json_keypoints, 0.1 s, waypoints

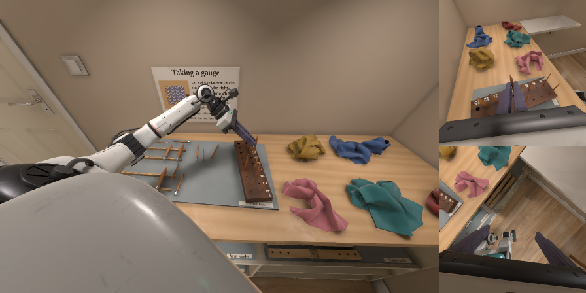R 274 -280 331, 15 3 -99, -29 -95 -8, 128. L 557 265 170, 35 -65 -67, -84 -53 7, 7. Base. Head 42 41. Camera 132 57 544, 56 51 -66, 67 -74 0
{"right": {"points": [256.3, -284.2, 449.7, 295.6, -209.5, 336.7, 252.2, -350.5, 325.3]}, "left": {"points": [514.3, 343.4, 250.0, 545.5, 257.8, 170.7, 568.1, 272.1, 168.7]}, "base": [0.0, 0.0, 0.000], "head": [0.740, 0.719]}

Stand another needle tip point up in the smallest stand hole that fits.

{"right": {"points": [255.9, -284.2, 450.1, 294.2, -210.0, 336.6, 251.7, -351.4, 326.2]}, "left": {"points": [515.4, 343.7, 240.1, 549.5, 258.6, 162.0, 566.7, 268.7, 161.1]}, "head": [0.738, 0.720]}
